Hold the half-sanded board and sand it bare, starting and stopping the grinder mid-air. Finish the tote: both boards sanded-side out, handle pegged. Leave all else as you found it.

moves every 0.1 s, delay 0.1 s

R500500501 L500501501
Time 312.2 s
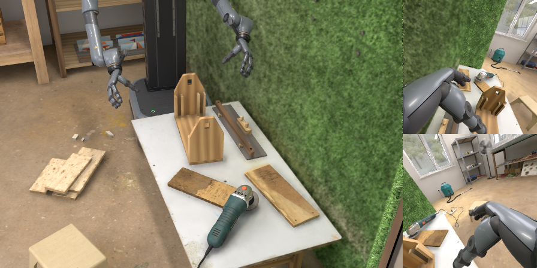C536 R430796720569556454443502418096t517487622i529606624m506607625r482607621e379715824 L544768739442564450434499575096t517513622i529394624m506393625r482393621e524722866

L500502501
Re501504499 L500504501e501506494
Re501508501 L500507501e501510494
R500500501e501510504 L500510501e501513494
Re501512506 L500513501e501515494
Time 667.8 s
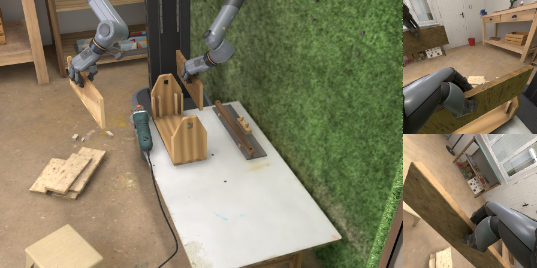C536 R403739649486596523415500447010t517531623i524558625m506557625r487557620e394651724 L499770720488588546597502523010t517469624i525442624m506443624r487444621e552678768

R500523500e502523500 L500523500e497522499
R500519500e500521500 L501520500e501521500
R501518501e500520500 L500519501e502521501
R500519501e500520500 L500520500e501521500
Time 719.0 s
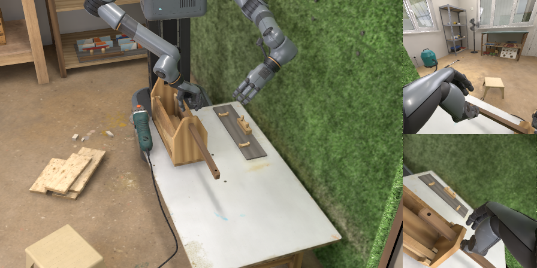C536 R497786682499600493594503534036t517521624i526573625m506573625r487540566e412686709 L545741641447583516538507592036t517480624i526427625m506427625r485426621e564702742

R495516516515500504500
R497510510510500503500
hold
hold
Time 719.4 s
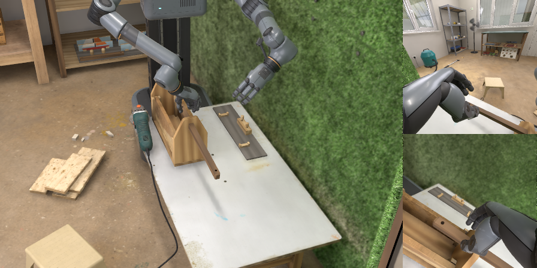C536 R495792689494599513594501535036t517521624i526573625m506573625r487540566e414694708 L544741641447583516538507592036t517480624i526427625m506427625r485426621e564702742

hold
R500513502501500499500
R500526504502501498500
R500531504e507521501
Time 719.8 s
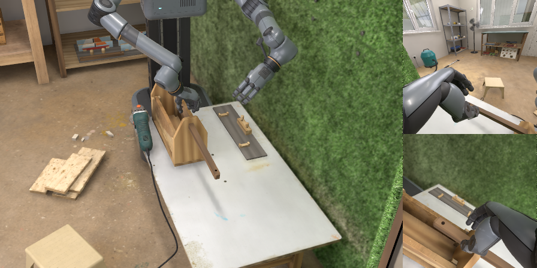C536 R495793690494599514594501535036t517521624i526573625m506573625r487540566e414696708 L544741641447583516538507592036t517480624i526427625m506427625r485426621e564702742

R500525501
R500515501
Rt500505500i500495500m500495500
L501503497501500500500
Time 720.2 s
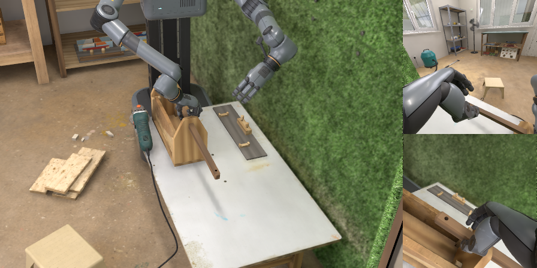C536 R496801691498599513594498534036t517521624i526573625m506573625r487539565e415701709 L544740642447583516539507592036t517480624i526427625m506427625r485426621e564702742

R497513500i500495500m500495500
Rt500504500i500495500m500495500 L501501499
Rt500504500i500495500m500495500
Rt500504500i500495500m500495500
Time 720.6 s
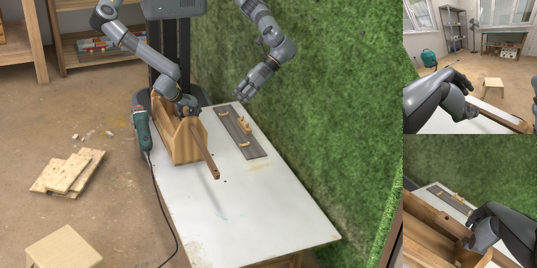C536 R496801691499599512594497534025t517525624i525567625m506567625r487539565e414702709 L544740642447583516539506592036t517480624i526427625m506427625r485426621e564702742

Rt500499500i499495500m500495500 L500502497
Ri500495500m500495500
Ri499494500m500495500
Ri499494500m500495500
